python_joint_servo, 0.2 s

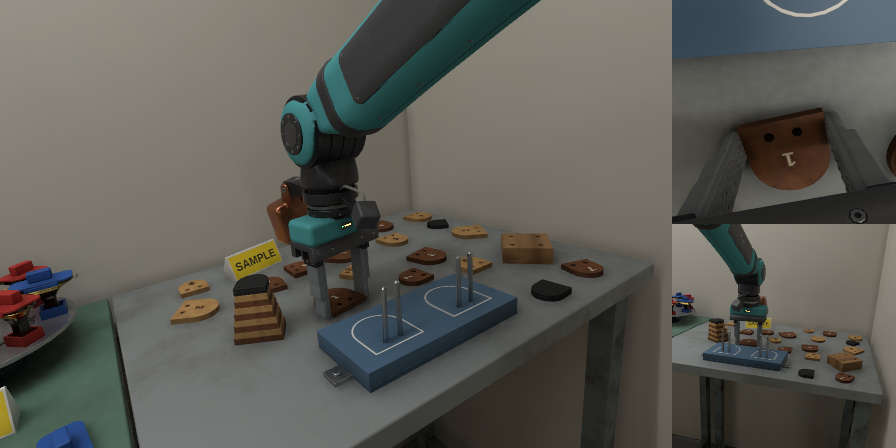R joints -29 4 111 0 65 -5, 592 295 15, 0 0 -100, -57 82 0, 59. Camera 93 328 263, 96 -7 -28, -10 -99 -11
arm.servo_j([-0.508, 0.071, 1.932, -0.002, 1.133, -0.095])
arm.gripper.move(0.059)

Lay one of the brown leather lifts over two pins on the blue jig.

arm.servo_j([-0.518, 0.007, 1.919, -0.002, 1.211, -0.076])
arm.gripper.move(0.048)
